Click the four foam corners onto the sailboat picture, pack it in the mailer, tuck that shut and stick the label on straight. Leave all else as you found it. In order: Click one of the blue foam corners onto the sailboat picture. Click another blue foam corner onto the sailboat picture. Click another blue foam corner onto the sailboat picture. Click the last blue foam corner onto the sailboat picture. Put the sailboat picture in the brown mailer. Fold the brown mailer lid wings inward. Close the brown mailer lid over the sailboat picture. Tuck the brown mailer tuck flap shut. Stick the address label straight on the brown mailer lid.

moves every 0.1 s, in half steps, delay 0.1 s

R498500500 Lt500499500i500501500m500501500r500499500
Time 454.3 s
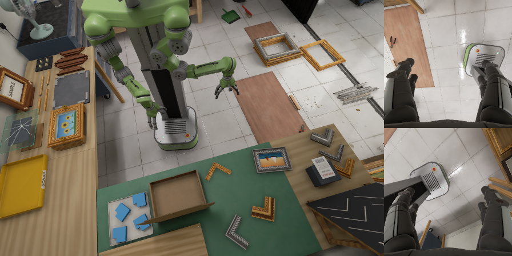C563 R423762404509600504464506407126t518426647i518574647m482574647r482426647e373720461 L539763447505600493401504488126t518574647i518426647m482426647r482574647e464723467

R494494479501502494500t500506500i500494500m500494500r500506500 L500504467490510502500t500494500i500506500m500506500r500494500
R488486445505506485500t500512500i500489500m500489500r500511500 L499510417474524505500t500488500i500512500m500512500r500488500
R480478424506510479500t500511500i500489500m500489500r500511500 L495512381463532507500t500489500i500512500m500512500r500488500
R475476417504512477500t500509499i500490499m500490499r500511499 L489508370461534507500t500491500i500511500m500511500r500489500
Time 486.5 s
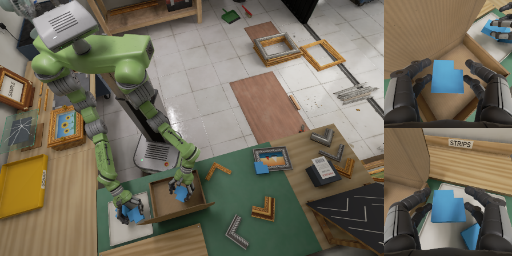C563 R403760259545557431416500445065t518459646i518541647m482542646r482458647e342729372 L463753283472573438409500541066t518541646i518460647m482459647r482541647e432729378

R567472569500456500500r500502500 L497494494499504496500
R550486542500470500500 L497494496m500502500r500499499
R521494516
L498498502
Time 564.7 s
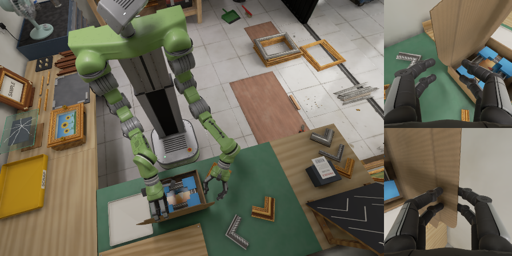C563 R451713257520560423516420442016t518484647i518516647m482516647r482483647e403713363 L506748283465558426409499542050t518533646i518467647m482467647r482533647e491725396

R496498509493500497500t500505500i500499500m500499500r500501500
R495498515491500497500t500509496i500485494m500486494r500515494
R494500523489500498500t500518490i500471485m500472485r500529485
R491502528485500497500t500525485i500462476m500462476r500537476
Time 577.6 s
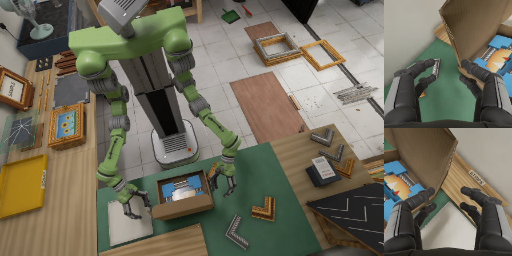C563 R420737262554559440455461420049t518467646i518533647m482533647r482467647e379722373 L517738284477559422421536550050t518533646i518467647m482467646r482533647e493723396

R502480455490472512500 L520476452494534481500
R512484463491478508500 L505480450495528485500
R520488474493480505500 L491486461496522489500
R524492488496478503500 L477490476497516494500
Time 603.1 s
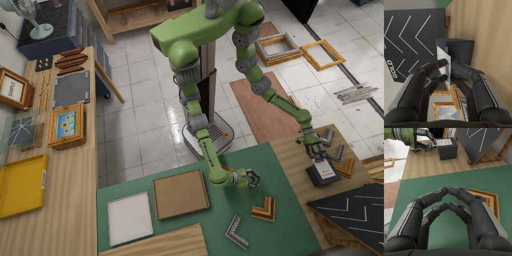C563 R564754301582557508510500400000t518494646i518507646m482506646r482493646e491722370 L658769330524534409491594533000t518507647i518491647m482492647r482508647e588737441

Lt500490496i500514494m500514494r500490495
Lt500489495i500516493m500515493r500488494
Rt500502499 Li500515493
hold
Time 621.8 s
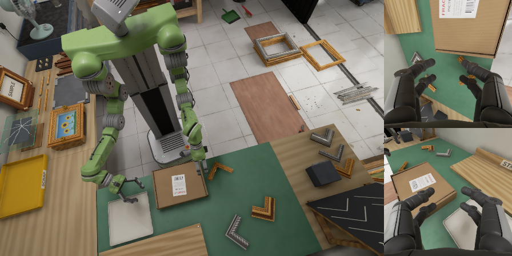C563 R410745284579553468463500407051t518467646i518533646m482533647r482467647e369724379 L493743315513588453485548586050t518533647i518467647m482467647r482533646e470726410

hold
hold
hold
hold
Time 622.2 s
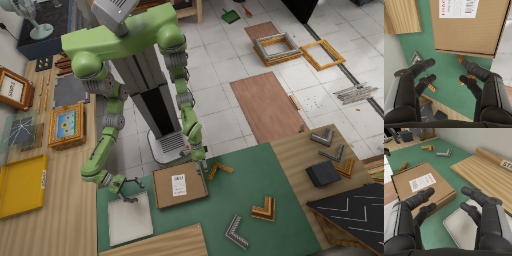C563 R410745284579553468463500407051t518467646i518533646m482533647r482467647e369724379 L493743315513587453485548586050t518533647i518467647m482467647r482533646e470726410

done
